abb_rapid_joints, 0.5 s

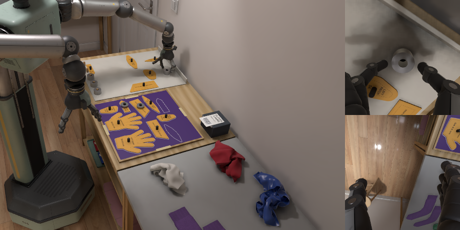R joints 138 47 -131 111 -77 28 85, 491 -301 339, -1 0 -100, 50 87 0, 126, tips 0 -75 145, 23 74 147, 0 74 147, -23 74 147. L joints 82 55 -123 38 -57 23 -118, 521 685 46, 3 7 -100, 94 -35 0, 53, tips 0 37 145, 23 -102 129, 0 -34 147, -23 -99 132. Torso joints 794. Base. Camera 1064 -1123 1197, -19 75 -63, 94 32 10
T_ROB_R: MoveAbsJ [138.0,47.0,-130.6,110.5,-77.0,28.0,85.2], vmax, fine, tool0;
T_ROB_R: g_MoveTo 126.1;
T_ROB_R: Set_thumb [0.0,-75.3,145.1];
T_ROB_R: Set_index [23.0,73.6,146.7];
T_ROB_R: Set_middle [0.0,73.6,146.7];
T_ROB_R: Set_ring [-23.0,73.6,146.7];
T_ROB_L: MoveAbsJ [82.2,54.9,-123.3,37.7,-56.9,23.1,-117.9], vmax, fine, tool0;
T_ROB_L: g_MoveTo 53.1;
T_ROB_L: Set_thumb [0.0,36.7,144.6];
T_ROB_L: Set_index [23.0,-102.4,129.3];
T_ROB_L: Set_middle [0.0,-34.1,146.6];
T_ROB_L: Set_ring [-23.0,-99.2,132.2];
Set_torso [793.8];
Set_base [0.0,0.0,0.0];

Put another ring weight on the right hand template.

T_ROB_L: MoveAbsJ [80.7,54.1,-123.2,36.5,-55.8,23.8,-117.6], vmax, fine, tool0;
T_ROB_L: g_MoveTo 36.3;
T_ROB_L: Set_thumb [0.0,29.1,144.7];
T_ROB_L: Set_index [23.0,-102.8,129.5];
T_ROB_L: Set_middle [0.0,-24.9,146.7];
T_ROB_L: Set_ring [-23.0,-103.5,128.0];
